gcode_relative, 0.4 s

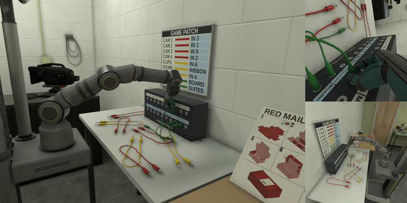R 648 -43 151, 48 -8 -87, -9 99 -14, 0, tips 17 38 101, 13 57 106, 6 38 53. Base. Camera -18 -925 459, 50 83 -24, 86 -51 1

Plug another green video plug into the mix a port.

G91 G1 X-7.2 Y7.6 Z-1.5 A0.0 B0.0 C0.0 S0.5
M100 (base) 0.3 -0.2 0.0
